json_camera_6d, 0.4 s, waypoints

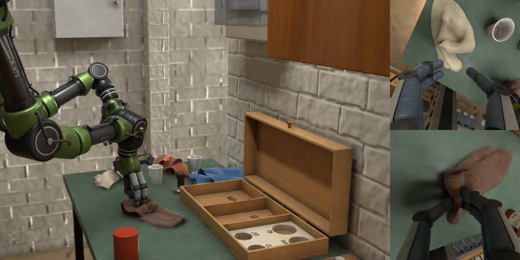R -175 215 1533, 23 97 -11, 52 -21 -83, 6, tips 0 -7 144, 12 16 147, -12 15 147. L -280 41 1773, 1 98 22, 80 13 -59, 43, tips 0 30 146, 12 -29 146, -12 -29 147. Base. Camera 586, 0 -97 -23
{"right": {"position": [-0.175, 0.215, 1.533], "rotation": [0.824, -0.131, 0.551, 0.519, -0.213, -0.828], "gripper": 0.006, "thumb": [0.000, -0.007, 0.144], "index": [0.012, 0.016, 0.147], "middle": [-0.012, 0.015, 0.147]}, "left": {"position": [-0.280, 0.041, 1.773], "rotation": [0.600, -0.178, 0.780, 0.800, 0.127, -0.586], "gripper": 0.043, "thumb": [0.000, 0.030, 0.146], "index": [0.012, -0.029, 0.146], "middle": [-0.012, -0.029, 0.147]}, "base": [0.000, 0.000, 0.000]}

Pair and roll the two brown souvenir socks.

{"right": {"position": [-0.170, 0.190, 1.523], "rotation": [0.792, -0.134, 0.595, 0.607, 0.081, -0.790], "gripper": 0.000, "thumb": [0.000, 0.013, 0.132], "index": [0.012, -0.004, 0.138], "middle": [-0.012, -0.008, 0.138]}, "left": {"position": [-0.280, 0.041, 1.773], "rotation": [0.600, -0.178, 0.780, 0.800, 0.127, -0.586], "gripper": 0.042, "thumb": [0.000, 0.031, 0.146], "index": [0.012, -0.029, 0.146], "middle": [-0.012, -0.029, 0.147]}, "base": [0.000, 0.000, 0.000]}
